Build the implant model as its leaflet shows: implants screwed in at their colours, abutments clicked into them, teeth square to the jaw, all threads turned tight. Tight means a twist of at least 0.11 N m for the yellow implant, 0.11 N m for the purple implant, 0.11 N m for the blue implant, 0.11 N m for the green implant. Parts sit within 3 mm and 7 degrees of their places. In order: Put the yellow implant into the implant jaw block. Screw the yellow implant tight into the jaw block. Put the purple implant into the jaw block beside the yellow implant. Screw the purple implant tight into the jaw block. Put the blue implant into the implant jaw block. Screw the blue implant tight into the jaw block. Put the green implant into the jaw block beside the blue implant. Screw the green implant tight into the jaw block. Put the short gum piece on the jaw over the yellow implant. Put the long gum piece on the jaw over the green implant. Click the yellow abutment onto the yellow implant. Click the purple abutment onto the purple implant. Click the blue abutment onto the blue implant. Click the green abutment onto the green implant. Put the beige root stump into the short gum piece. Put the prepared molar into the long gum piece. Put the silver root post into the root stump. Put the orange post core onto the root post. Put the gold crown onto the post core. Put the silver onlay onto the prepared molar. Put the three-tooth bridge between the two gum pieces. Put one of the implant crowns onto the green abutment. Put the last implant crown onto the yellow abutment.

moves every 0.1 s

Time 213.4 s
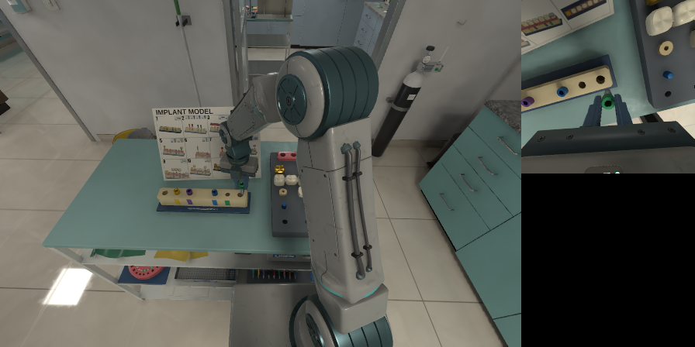C548 R484650370501600500597499477021e519534314

R458503515500443502500
R469506511500453501500
R478509508500465501500
R488507504500480501500
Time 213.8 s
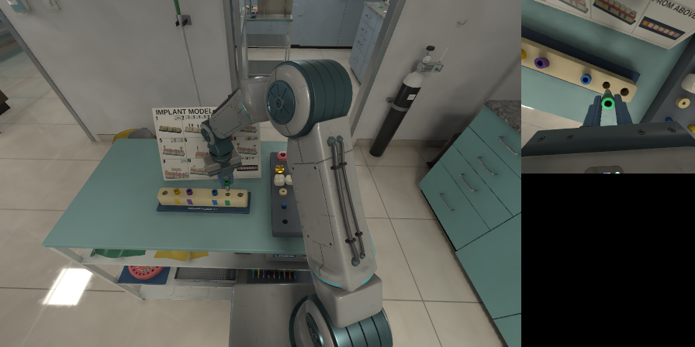C548 R469653375500600500589500546021e516540322

R496503502e503504506
Re503501502
hold
R500500500
R500505500
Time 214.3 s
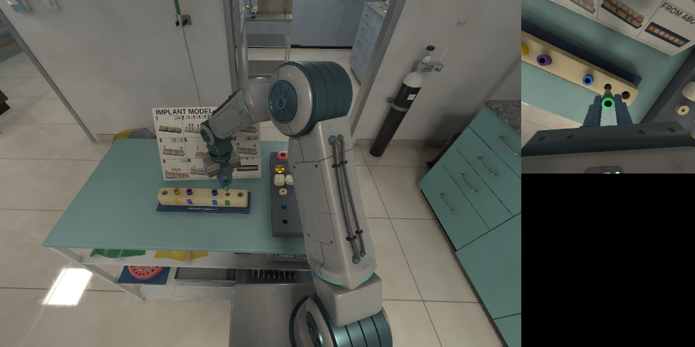C548 R469653375500600500587500549021e517542324

R500514500501500499500
R501523500
R500526500
R500523500e500511514
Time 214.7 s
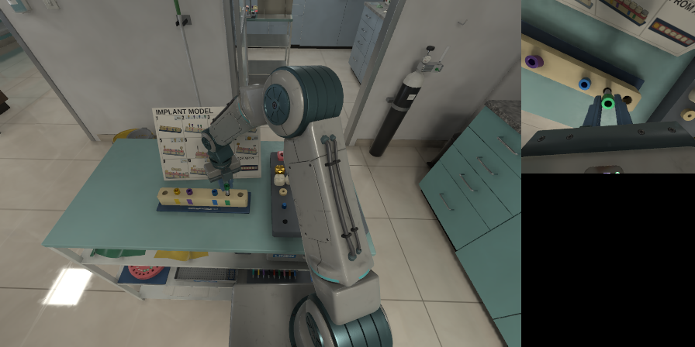C548 R469660376501600501587499549021e515545327

R500518500e503510513
R501511500500507500500
R501505500500519500500
R501501500500534500500
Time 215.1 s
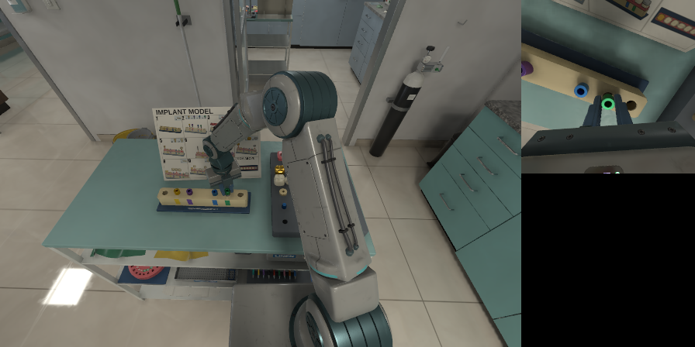C548 R469666375501600501590499543021e515547330

R501501500500548500500
R501501500500557499500
R501501499500560499500
R501501499500561499500
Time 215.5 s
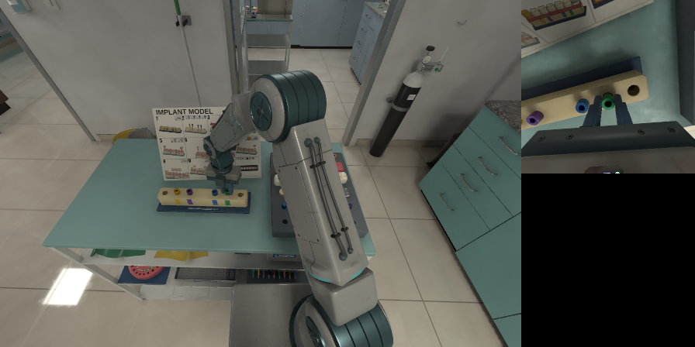C548 R469666376500600500595500468021e509546326

R500501499500561499500e479499488
R500501499500560499500
R500501500499560499500
R500501500499560499500
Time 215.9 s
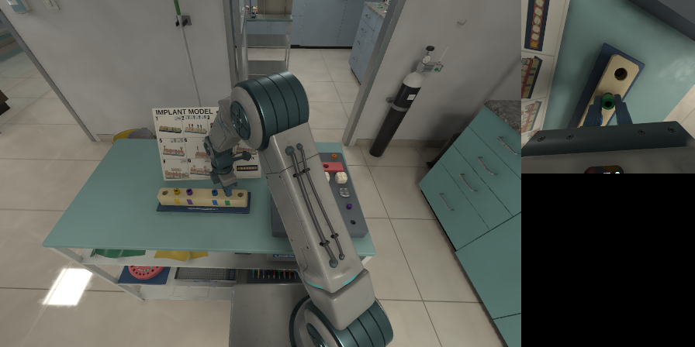C548 R469666375500600500550500413021e502546322

R500501500499561499500
R500501500500561499500e479503488
R500501500500560499500
R500501500499560499500
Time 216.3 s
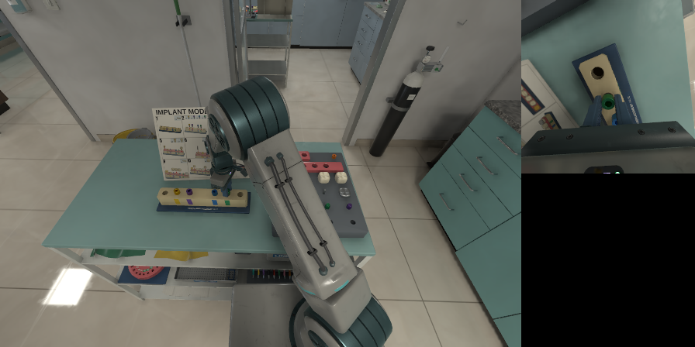C548 R469666375500600500469500405021e495546317

R500501500499560499500
R500501500500560499500
R500501500500560499500e479506488
R500501501500561500500
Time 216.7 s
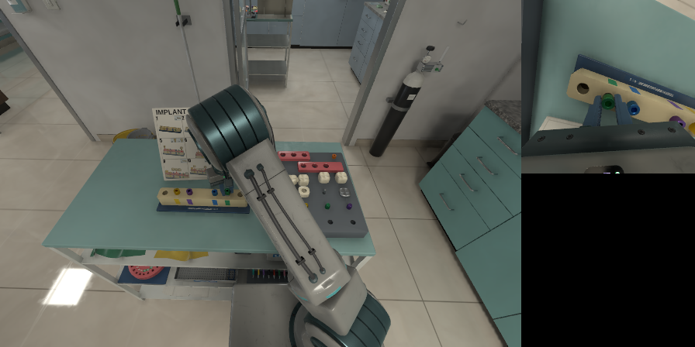C548 R469666375499600500405499468021e488548313

R500501501500561499500
R500501501500560499500
R500502501500560499500
R500502501500560499500e479511488
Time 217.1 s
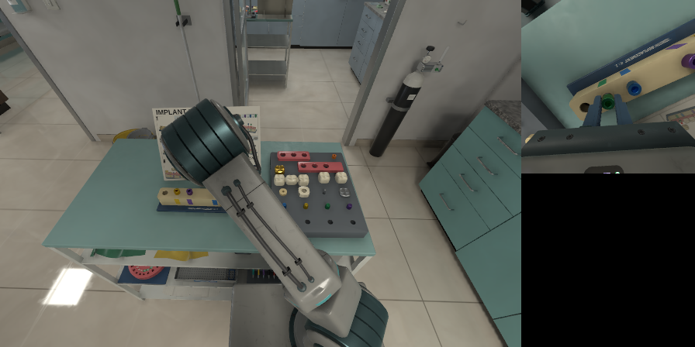C548 R469666375499600500408499540021e481551309

R500502501500561499500
R501501501500560499500
R501501501500560499500e479514488
R501501501500560499500
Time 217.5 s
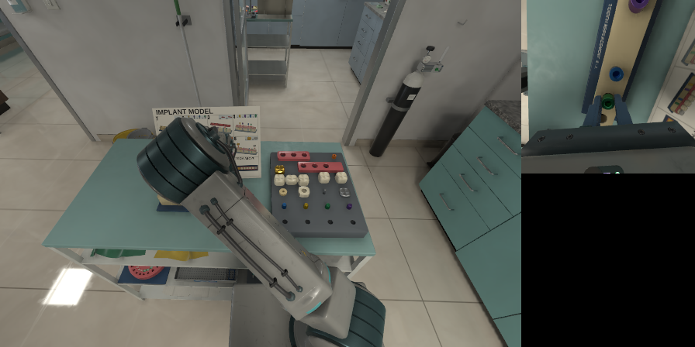C548 R469666375499600500478499597021e473555304

R501501500500561499500
R501501500500561499500
R501501500500560499500e480519489
R501501500500554499500
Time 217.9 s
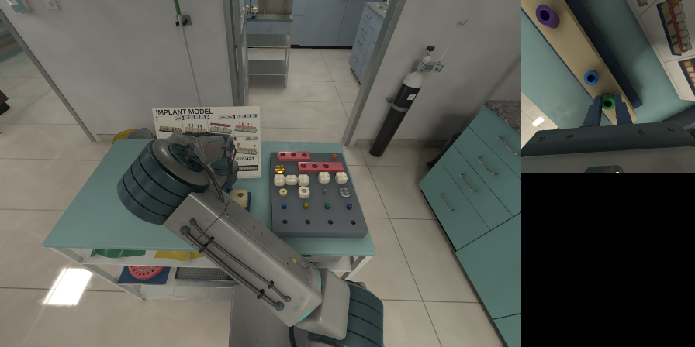C548 R469666375499600501557500582021e466561300

R501501500500545499500
R501501500500530499500
R501501500500514499500
R501501500500504499512
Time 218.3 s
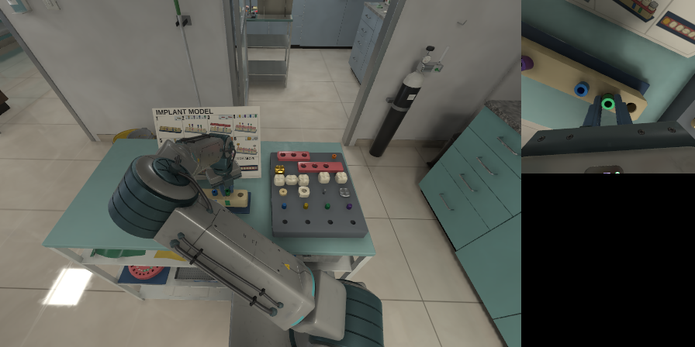C548 R469666375500600501587500549021e462565298

hold
hold
hold
hold
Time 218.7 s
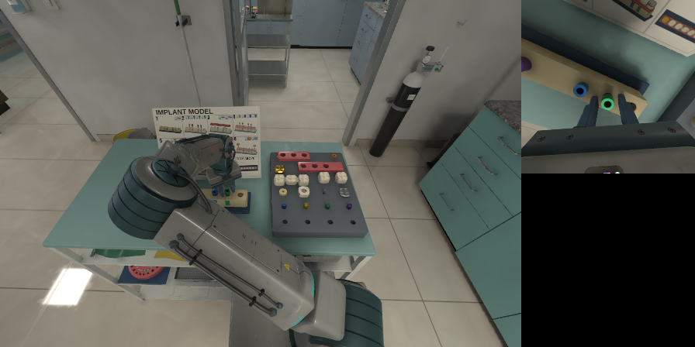C548 R469667375501600501588499548033e462566298

R500500500
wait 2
R500500500500487500500
R500500500500473501500
R500500500499457501500
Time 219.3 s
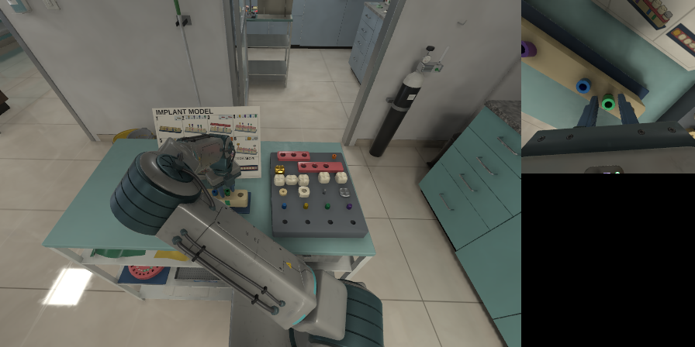C548 R469667375500600501578499562033e463564298

R501500500500447500500e513487508
R500499500500441500500
R500499499500440500500
R501499500500440501500
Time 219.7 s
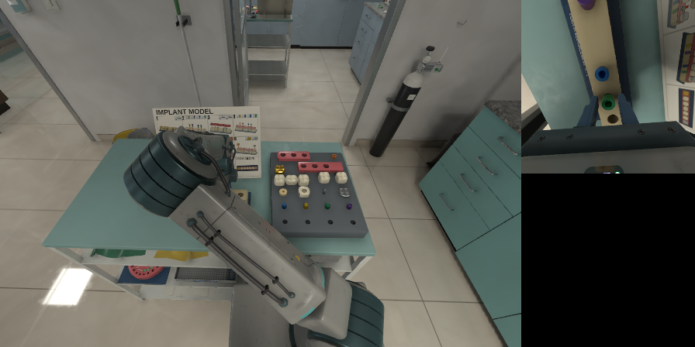C548 R469667375500600501503499600033e469558302

R501500501500440501500e518487511
R500500500500440501500
R499500500500439500500
R500499500500439500500
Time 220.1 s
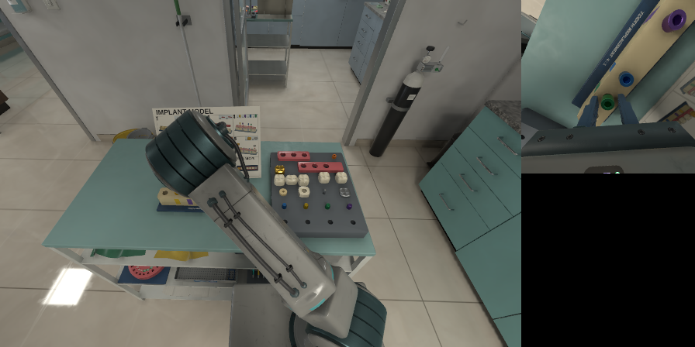C548 R469667375499600501428499569033e477553306

R501499500500440500500
R501499500499440501500e518492511
R500500499499440501500
R500500500500440501500
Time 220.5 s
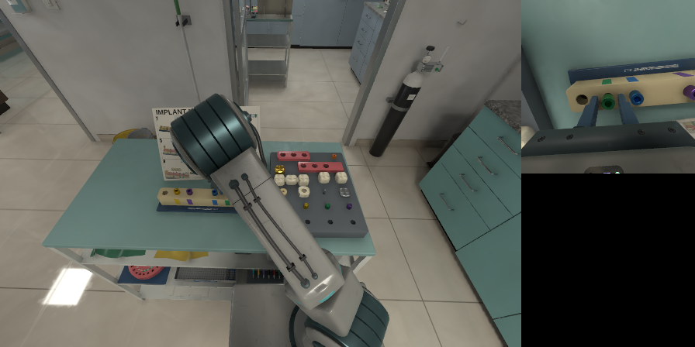C548 R469666375499600499400499503033e484550311

R500500500500440501500
R501499500500440500500
R500499500500439500500
R500500500500439501500
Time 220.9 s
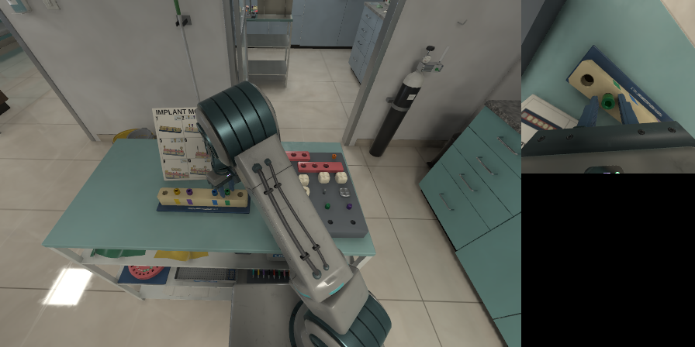C548 R469666375500600499439499421033e492547316

R501500500500440501500e516497510
R501500500500440501500
R500499499500440500500
R500499500500440500500
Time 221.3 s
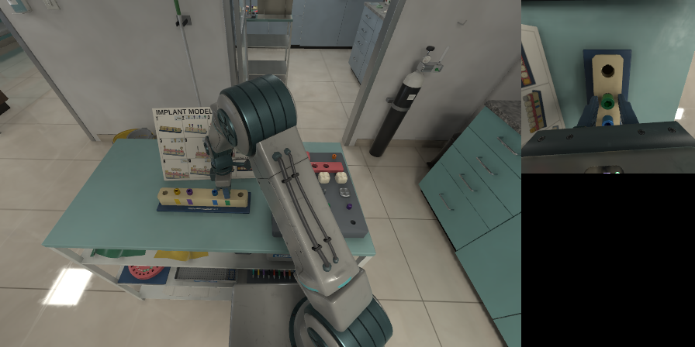C548 R469666375501600499507499400033e499546320

R501500501500440501500
R500500501500440501500
R500500500500440501500e516501509
R500500500500440501500
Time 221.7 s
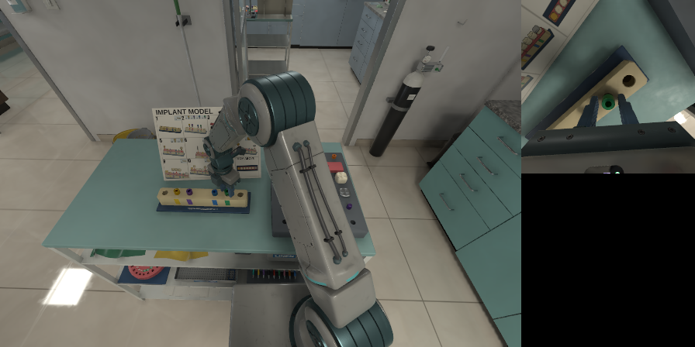C548 R469666375501600500578499438033e506546324

R500500499500440501500
R501499500500440501500
R500499500500441500500
R500500500500450500500
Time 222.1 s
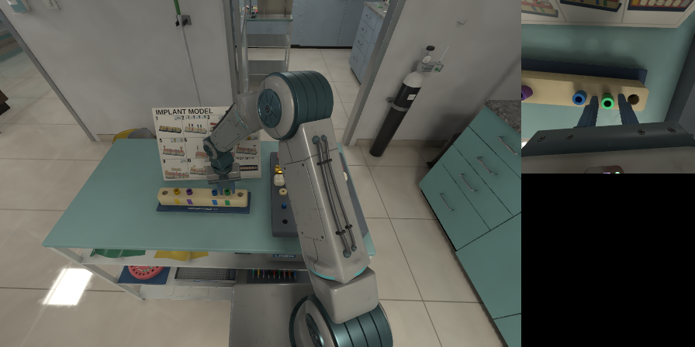C548 R469666375501600501599499515033e513547329

R500500500500462500500e509502506
R501500500500479501500
R500500500
hold
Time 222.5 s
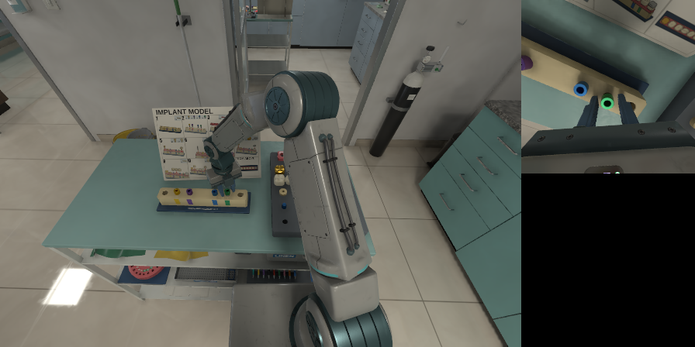C548 R469666376500600501587499549033e516548330

R500500500500500500467
hold
hold
hold
R501500500500503500500
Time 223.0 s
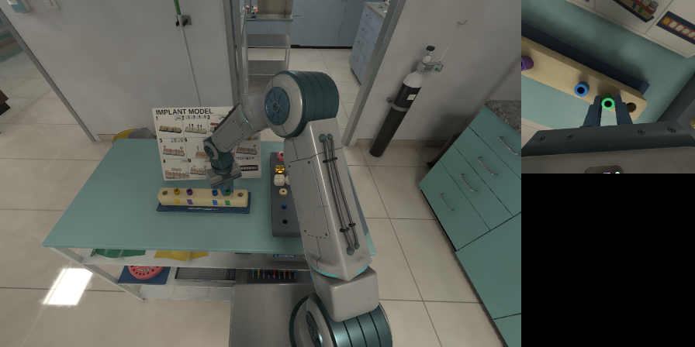C548 R469666375500600501587500549021e516548330

R501500500500513499500
R501500500500526499500
R501500500500542499500
R501500500500553499500
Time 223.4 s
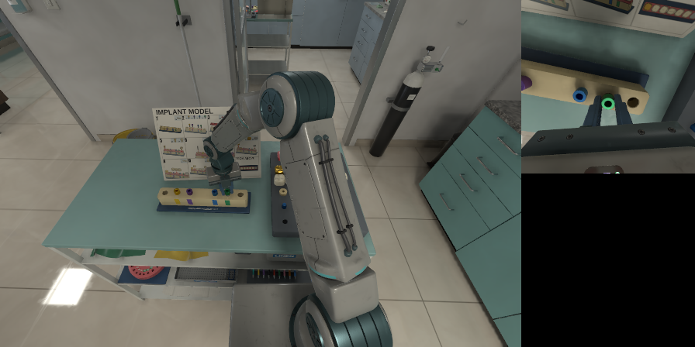C548 R469666375500600501598500518021e513547329

R501500500500559499500
R501500500500560499500e479498488
R500500499499560499500
R500500499499560499500
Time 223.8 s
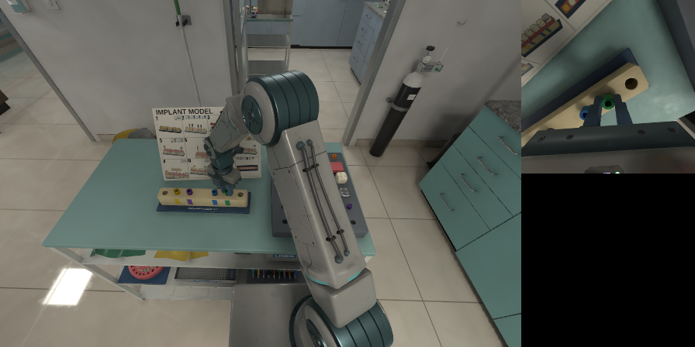C548 R469666375500600501586500449021e506546324

R500500499499561499500
R500501500499561499500
R500501500499560499500e479502489
R500501500499560499500
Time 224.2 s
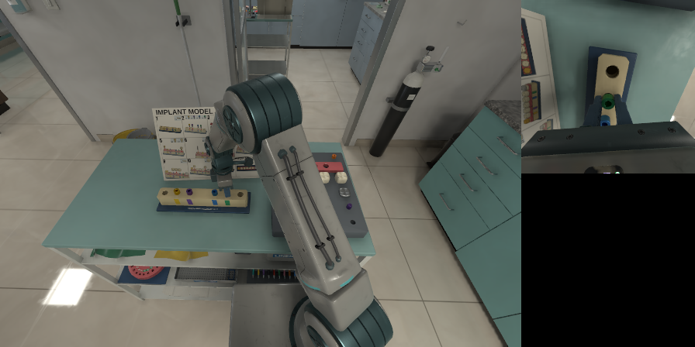C548 R469666375499600500510500400021e499546320

R500501500499560499500
R500501500499560499500
R500501500499560499500
R500501500499561499500
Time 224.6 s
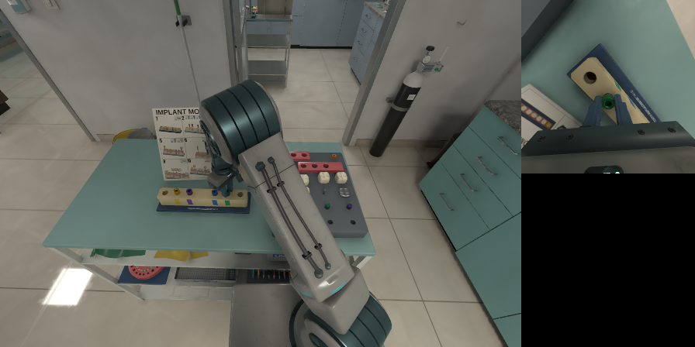C548 R469666375500600500441500419021e492547316

R500501500499561499500
R500501500500560499500e479507488
R500501501500560499500
R500501501500560500500
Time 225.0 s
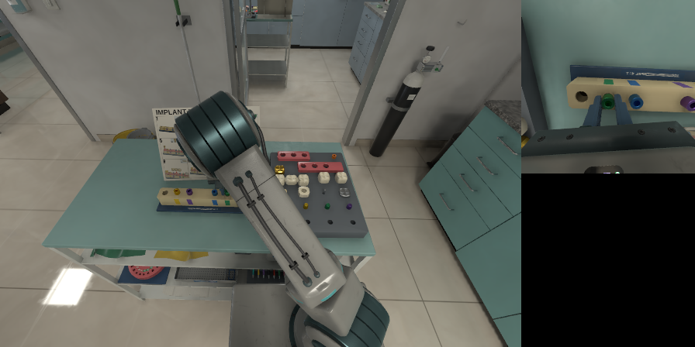C548 R469666375499600500400499500021e484549311

R500501501500560500500
R500501501500560499500e479511487
R500501501500560499500
R500501501500561499500
